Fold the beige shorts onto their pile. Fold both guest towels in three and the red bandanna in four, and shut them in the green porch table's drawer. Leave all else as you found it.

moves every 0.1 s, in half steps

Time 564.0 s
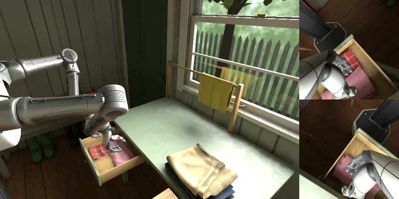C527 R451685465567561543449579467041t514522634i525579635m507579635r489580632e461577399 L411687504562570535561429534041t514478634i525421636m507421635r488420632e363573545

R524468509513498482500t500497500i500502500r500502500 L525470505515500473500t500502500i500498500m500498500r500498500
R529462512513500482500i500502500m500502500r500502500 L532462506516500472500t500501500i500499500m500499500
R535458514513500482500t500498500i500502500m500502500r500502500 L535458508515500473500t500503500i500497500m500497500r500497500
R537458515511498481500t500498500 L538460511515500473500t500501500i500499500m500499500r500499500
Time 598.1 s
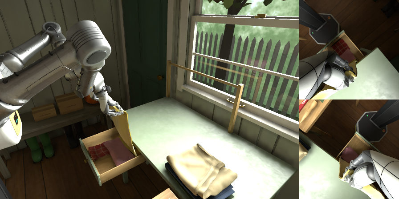C527 R455628470569554548456584469000t519550632i527561636m507560636r489553632e450525393 L426628516573554542547416526000t519451632i528438636m507440636r489447632e348534548

R471520481t504533480 L473520483501500496500t504467480
R473522483504498498500t504533480 L473522483t504467480
R474526484t504533480 L473526483503500497500t504467480
R476526482503500497500t504533480 L474526484503500497500t504467480
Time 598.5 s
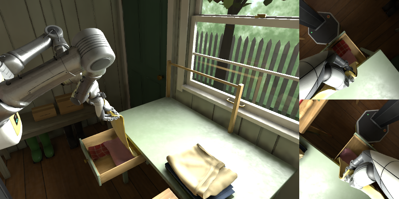C527 R449634466570551550458586471000t519550632i527561636m507560636r489553632e453530392 L420634512575551542544414525000t519451632i528438636m507440636r489447632e349539550

R474528481t504533480 L474528484503502497500t504467480
R473528483503500497500t504533480 L474528484503502497500t504467480
R474528484503500497500t504533480 L473530483501500496500t504467480
R474530484503500497500t504533480 L474528484t504467480e512530502
